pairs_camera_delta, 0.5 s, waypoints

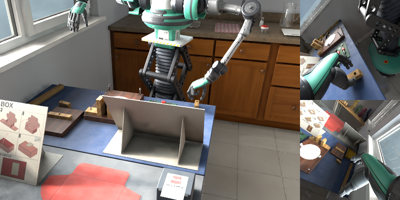R -390 -414 1620, -1 89 46, -32 44 -84, 96, tips 15 -12 123, 21 106 124, 4 106 125, -13 107 122, -28 104 102. L 265 -13 1606, 0 89 46, 97 11 -20, 36, tips 15 -21 124, 24 -72 126, 6 -72 126, -10 -41 66, -21 -39 59. Base. Camera 1542, 0 -89 -46

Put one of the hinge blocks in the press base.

R: position x=+0 y=+0 z=+0 thumb thumb_x=+0 thumb_y=+0 thumb_z=+0 | L: position x=+3 y=+30 z=+16 rotation rx=-0.5 ry=-0.8 rz=-0.6 grip=-1 thumb thumb_x=+0 thumb_y=+0 thumb_z=+0 index index_x=-1 index_y=+0 index_z=+0 middle middle_x=+0 middle_y=+0 middle_z=+0 ring ring_x=+0 ring_y=+0 ring_z=+0 little little_x=+0 little_y=+0 little_z=+0 | base forward=+0 left=+0 turn_left=+0.0
